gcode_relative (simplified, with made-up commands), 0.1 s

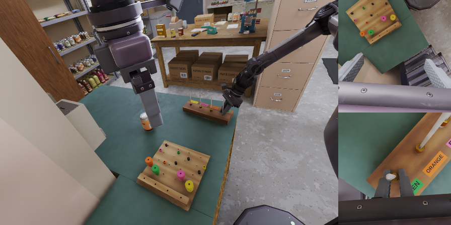R 404 -424 62, 42 27 -87, 53 -85 0, 14. L 504 86 513, 0 0 -100, -71 71 0, 110. Base. Camera 348 277 677, 38 -66 -64, -91 -37 -17

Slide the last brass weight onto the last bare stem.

T1 G91 G1 X0.0 Y0.0 Z0.0 A0.0 B0.0 C0.0 S29.3
